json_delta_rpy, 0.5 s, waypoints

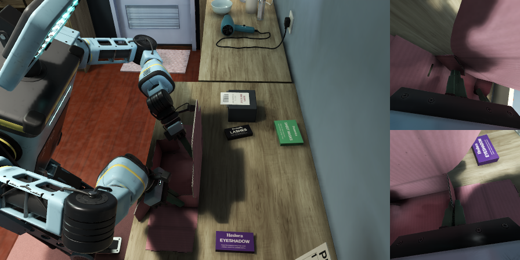R 500 -115 29, 66 1 -75, 2 -100 0, 2. L 524 72 50, 54 -47 -70, 11 -78 61, 0. Base. Camera 616 -687 914, -7 71 -70, 100 7 -3

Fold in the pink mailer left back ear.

{"right": {"position": {"x": 0.5, "y": -0.5, "z": -9.9}, "rotation": {"roll": -0.1, "pitch": 1.2, "yaw": 0.5}, "grip": 0.00}, "left": {"position": {"x": -24.5, "y": 54.2, "z": 0.5}, "rotation": {"roll": -5.2, "pitch": 8.4, "yaw": -7.8}, "grip": 0.14}, "base": {"forward": 0.0, "left": 0.1, "turn_left": 0.0}}
